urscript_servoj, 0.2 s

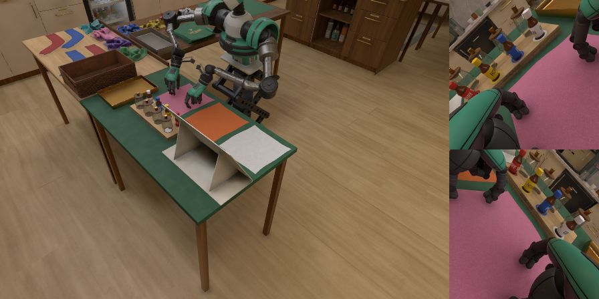R joints 84 54 -97 120 45 -52 51, 468 -89 835, 1 0 -100, 87 49 1, 52, tips 15 13 124, 24 80 125, 7 80 125, -10 41 66, -21 39 59. L joints 47 45 -59 123 25 -80 59, 465 100 835, 1 -1 -100, -99 10 -1, 53, tips 15 -12 124, 24 -80 125, 6 -80 125, -10 -41 66, -21 -39 59. Torso joints 232. Base. Camera 1244 1250 1792, -48 -54 -69, -76 65 2
servoj([1.4713, 0.9436, -1.6870, 2.0981, 0.7868, -0.9088, 0.8921]) # right
rq_move(117) # right
set_thumb([0.015, 0.013, 0.124]) # right
set_index([0.024, 0.080, 0.125]) # right
set_middle([0.007, 0.080, 0.125]) # right
set_ring([-0.010, 0.041, 0.066]) # right
set_little([-0.021, 0.039, 0.059]) # right
servoj([0.8171, 0.7936, -1.0215, 2.1533, 0.4414, -1.3993, 1.0305]) # left
rq_move(115) # left
set_thumb([0.015, -0.012, 0.124]) # left
set_index([0.024, -0.080, 0.125]) # left
set_middle([0.006, -0.080, 0.125]) # left
set_ring([-0.010, -0.041, 0.066]) # left
set_little([-0.021, -0.039, 0.059]) # left
set_torso([0.232])
set_base([0.000, 0.000, 0.0000])

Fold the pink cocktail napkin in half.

servoj([1.4662, 0.9431, -1.6898, 2.0942, 0.7806, -0.9026, 0.8936]) # right
rq_move(167) # right
set_thumb([0.015, 0.018, 0.124]) # right
set_index([0.024, 0.075, 0.125]) # right
set_middle([0.007, 0.075, 0.125]) # right
set_little([-0.022, 0.039, 0.059]) # right
servoj([0.8147, 0.7933, -1.0241, 2.1487, 0.4393, -1.3938, 1.0300]) # left
rq_move(166) # left
set_thumb([0.015, -0.019, 0.124]) # left
set_index([0.024, -0.075, 0.125]) # left
set_middle([0.006, -0.075, 0.125]) # left
set_little([-0.021, -0.040, 0.058]) # left
